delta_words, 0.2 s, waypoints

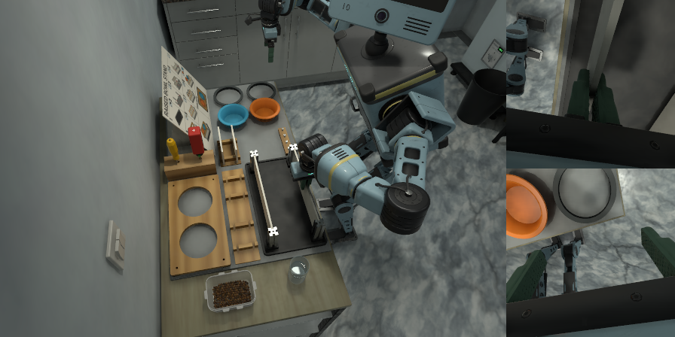R 53 805 1207, 0 100 0, -11 0 99, 110. L 166 942 607, 0 100 0, -98 0 -18, 6. Base. Camera 1858, -1 81 59, 100 2 0

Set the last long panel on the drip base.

R up 1 tipaway 0 L down 1 tipaway 0 close 6 B500500500
